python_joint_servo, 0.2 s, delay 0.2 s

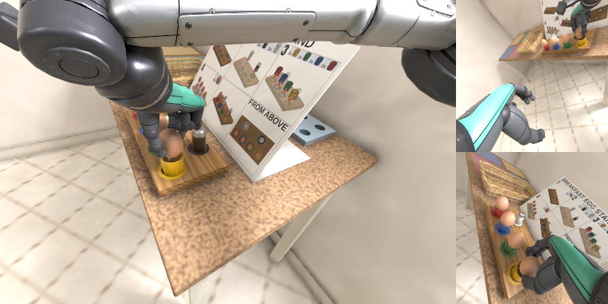R joints 141 23 -98 111 80 -102 117, 524 -27 896, 7 0 -100, 84 -54 6, 38, tips 15 19 124, 24 71 125, 7 72 125, -10 43 56, -22 42 51. L joints 137 104 -69 124 110 -93 7, 393 368 988, 1 -1 -100, -94 34 -1, 62, tips 15 -8 124, 24 -85 126, 6 -85 125, -10 -41 66, -22 -39 59. Torso joints 81. Base. Head -18 20. Camera 251 -29 1105, 70 -29 -65, -29 -95 11
right.servo_j([2.459, 0.396, -1.713, 1.943, 1.390, -1.772, 2.041])
right.gripper.move(0.038)
right.move_thumb(0.015, 0.019, 0.124)
right.move_index(0.024, 0.071, 0.125)
right.move_middle(0.007, 0.072, 0.125)
right.move_ring(-0.010, 0.043, 0.056)
right.move_little(-0.022, 0.042, 0.051)
left.servo_j([2.384, 1.812, -1.204, 2.170, 1.912, -1.615, 0.116])
left.gripper.move(0.062)
left.move_thumb(0.015, -0.008, 0.124)
left.move_index(0.024, -0.085, 0.126)
left.move_middle(0.006, -0.085, 0.125)
left.move_ring(-0.010, -0.041, 0.066)
left.move_little(-0.022, -0.039, 0.059)
torso.move(0.081)
base.move(0.000, 0.000, 0.000)
head.move(-0.314, 0.351)

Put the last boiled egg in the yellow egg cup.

right.servo_j([2.442, 0.394, -1.727, 1.954, 1.368, -1.762, 2.058])
right.gripper.move(0.023)
right.move_thumb(0.014, 0.028, 0.123)
right.move_index(0.023, 0.067, 0.124)
right.move_middle(0.007, 0.068, 0.125)
right.move_ring(-0.010, 0.042, 0.056)
right.move_little(-0.022, 0.042, 0.052)
left.move_index(0.024, -0.085, 0.125)
left.move_little(-0.021, -0.039, 0.059)
